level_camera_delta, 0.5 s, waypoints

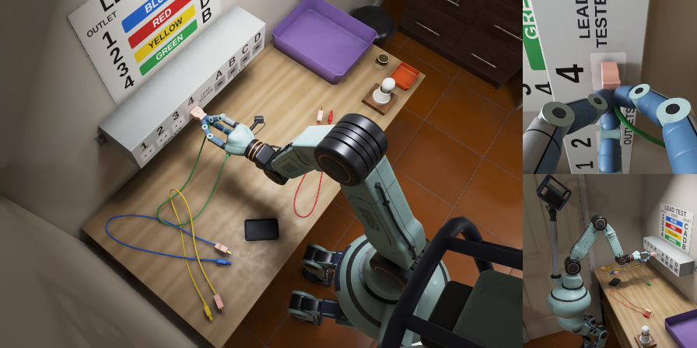R -109 936 558, -81 7 59, -25 86 -44, 0, tips 0 -3 148, 10 7 148, -7 5 148. Base. Camera 1978, 4 92 39, 100 -4 0

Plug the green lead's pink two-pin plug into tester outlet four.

R495501504500500500505t500514492i483489489m517489489 B501500500
